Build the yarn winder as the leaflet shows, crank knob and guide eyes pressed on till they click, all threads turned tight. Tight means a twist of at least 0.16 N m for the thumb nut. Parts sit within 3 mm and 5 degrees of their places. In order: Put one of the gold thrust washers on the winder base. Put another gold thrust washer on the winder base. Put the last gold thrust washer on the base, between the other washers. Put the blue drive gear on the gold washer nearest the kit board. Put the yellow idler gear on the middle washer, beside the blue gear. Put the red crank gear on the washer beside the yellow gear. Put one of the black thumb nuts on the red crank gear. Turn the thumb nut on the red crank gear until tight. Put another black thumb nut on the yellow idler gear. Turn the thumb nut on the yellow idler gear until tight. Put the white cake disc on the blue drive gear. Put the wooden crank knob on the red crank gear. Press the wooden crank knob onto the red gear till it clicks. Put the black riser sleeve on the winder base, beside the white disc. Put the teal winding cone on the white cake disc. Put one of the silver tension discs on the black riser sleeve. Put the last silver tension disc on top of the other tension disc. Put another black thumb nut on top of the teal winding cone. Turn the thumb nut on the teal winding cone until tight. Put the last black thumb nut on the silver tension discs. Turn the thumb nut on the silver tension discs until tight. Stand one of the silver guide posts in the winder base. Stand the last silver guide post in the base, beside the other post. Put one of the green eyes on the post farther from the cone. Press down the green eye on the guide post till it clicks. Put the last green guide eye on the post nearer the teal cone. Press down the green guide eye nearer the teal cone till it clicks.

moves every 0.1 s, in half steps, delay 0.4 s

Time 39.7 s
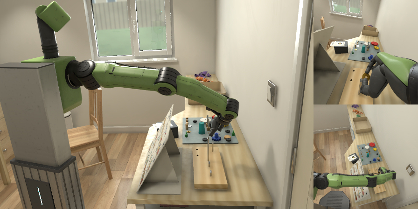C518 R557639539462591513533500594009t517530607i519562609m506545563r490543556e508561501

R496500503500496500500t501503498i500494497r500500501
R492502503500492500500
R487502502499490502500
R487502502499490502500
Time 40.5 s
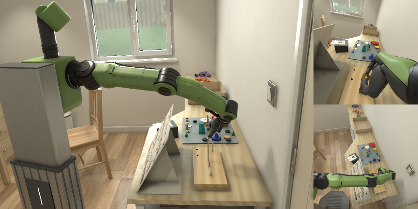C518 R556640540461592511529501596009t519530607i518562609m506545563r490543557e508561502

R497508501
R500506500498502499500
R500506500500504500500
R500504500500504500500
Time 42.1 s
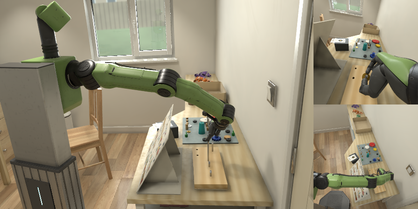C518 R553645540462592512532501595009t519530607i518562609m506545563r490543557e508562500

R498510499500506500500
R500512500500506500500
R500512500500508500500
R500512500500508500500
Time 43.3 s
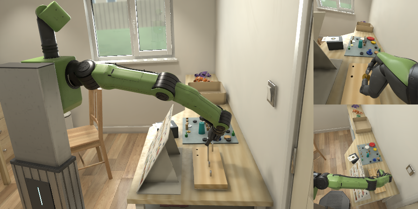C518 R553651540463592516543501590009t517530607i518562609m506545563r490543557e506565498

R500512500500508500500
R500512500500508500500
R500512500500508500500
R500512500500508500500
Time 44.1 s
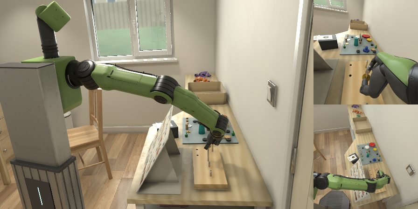C518 R553656540466592520554502584009t517530607i518562609m506545563r490543557e505568495

R500510500500508500500
R500512500500508500500
R500512500500508500500
R500512500500508500500
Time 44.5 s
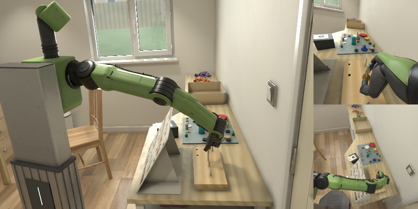C518 R554658540467592522558502581009t517530607i518562609m506545563r490543557e504568494

R500512500500508500500
R500512500500508500500
R500512500500508500500
R500512500500508500500
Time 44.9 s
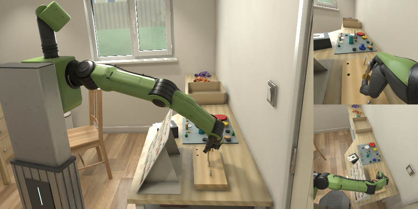C518 R554661540468592524563502577009t517530607i518562609m506545563r490543557e503570493

R500512500500510500500
R500512500500510500500
R500512500500510500500
R500512500500508500500
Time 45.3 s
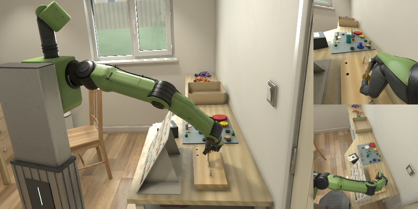C518 R554663540470592526567501574009t517530607i518562609m506545563r490543557e503571492

R500512500500510500500
R500512500500510500500
R498512499500510500500
R500510500500510500500
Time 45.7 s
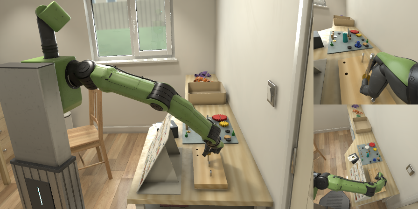C518 R554665540471592528572501569009t517530607i518562609m506545563r490543557e502573490

R500510500500510500500
R499512502500510500500
R498512499500510500500
R498512499500510500500
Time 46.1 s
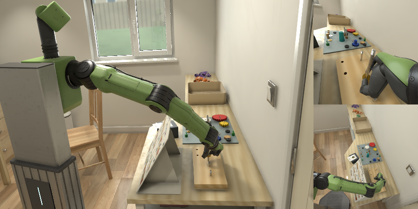C518 R554668540473592530577501564009t517530607i518562609m506545563r490543557e501574489

R500512500500512500500
R500512500500512500500
R500510500500512500500
R498512499500512500500
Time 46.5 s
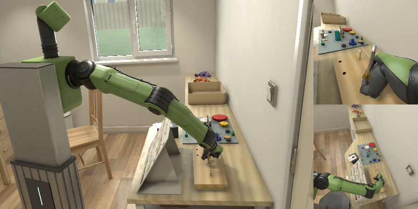C518 R554670540476592532582501558009t517530607i518562609m506545563r490543557e500576488

R500512500500512500500
R500510500500512500500
R500506500500508500500
hold
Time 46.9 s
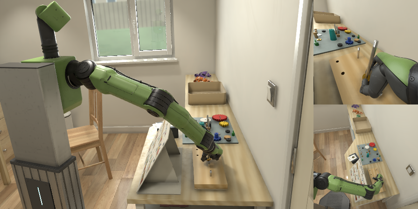C518 R554673540479592534586502550009t517530607i518562609m506545563r490543557e499578487

hold
hold
hold
hold
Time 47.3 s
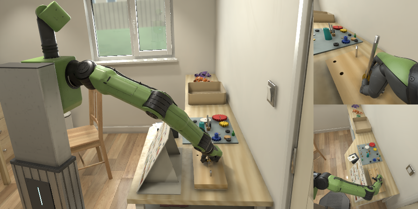C518 R554674540481592535589502545009t517530607i518562609m506545563r490543557e498579486

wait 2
Rt500502499i501497499
Rt500501500i500499500
Rt500498500i500502500
Rt500496500i499503499
Rt499495500i499505500
Rt499495500i499507500m500499505r500498504
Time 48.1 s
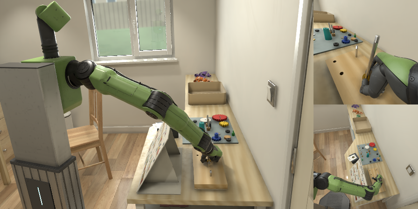C518 R554674540481592535589501545009t517530607i518562609m506545563r490543557e498579486

Rt500497499m500499507r500498506
Rt500499499i500503499m500499507r500498507
Rm500500506r500499505
hold
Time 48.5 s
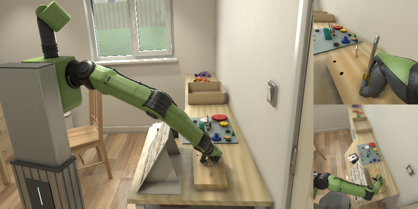C518 R554674540481592535589501545015t517525607i517566608m506544564r490543557e498579486

R500492500500492500500
R500480500500478500500m500500501r500500501
R502466501500468500500
R502460501500464500500
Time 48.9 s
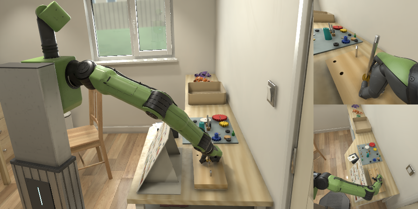C518 R554674540481592535589501545018t517523606i517570608m506543573r490540565e498579486

R500458500500462500500
R499456502500462500500
R499452502500464500500
R500450500500464500500
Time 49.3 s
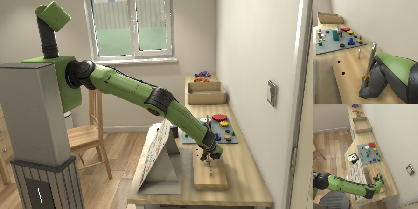C518 R554670540475592532581501559018t517523606i517570608m506543574r490540566e499577488

R500446500500464500500
R499444502500464500500
R499442502499464502500
R499440502499464502500
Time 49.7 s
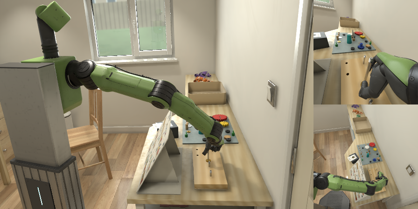C518 R554661540468592524563501578018t517523606i517570608m506543574r490540566e503571492

R499438502500464500500
R499436502500464500500
R497438501500468500500
R497444501499472502500
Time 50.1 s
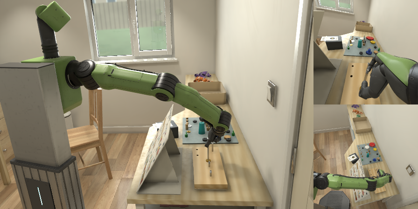C518 R554649540463592515541501591018t517523606i517570608m506543574r490540566e506565497

R497460501500480500500
R497480501500490500500
hold
hold
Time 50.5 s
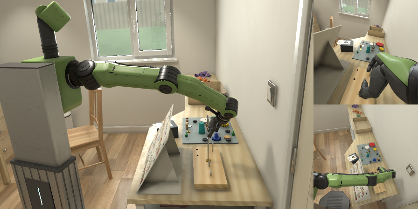C518 R554637540461592506518501598018t517523606i517570608m506543574r490540566e509560503

hold
B500500504
B500500515
B500500532
R500500504 B500500549
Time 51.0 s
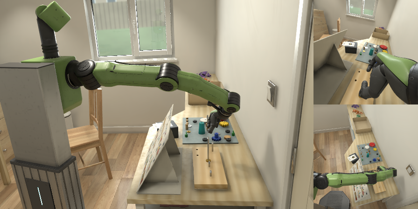C518 R554633540460592503511501599018t517523606i517570608m506543574r490540566e509558506

R499500506 B500500561
R499498506 B500500570
R498498503 B500500574
B501500574
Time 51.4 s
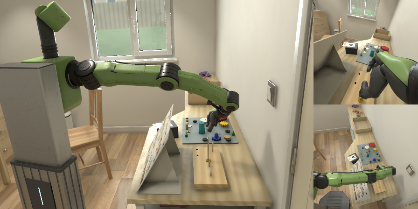C518 R552633549460592501506501600018t517523606i517570608m506543574r490540566e511558516

B501500569
B501500561
B500500549
B501500533
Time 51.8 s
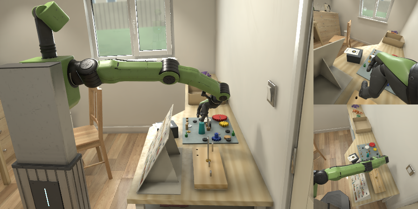C518 R546633579460592494489501599018t517523606i517570608m506543574r490540566e510558535

R502500496 B501500515
R502500493
hold
hold
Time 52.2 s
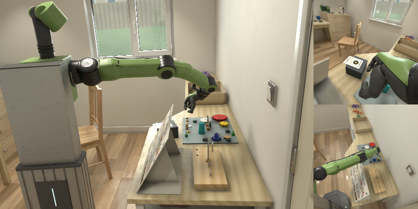C518 R532633609462592487470502595018t517523606i517570608m506543574r490540566e506558561

hold
hold
R502506526505512496500t500499500i500501500
R505514549509526496500
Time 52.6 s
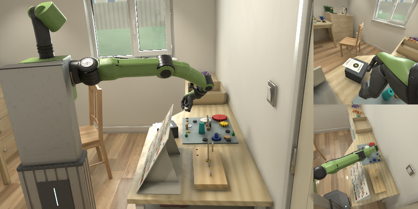C518 R531633611463592486469501595018t517523606i517570608m506543574r490540566e506558562

R507518565512534493500
R508518567512536493500
R508514567515536493500
R509512564515536493500
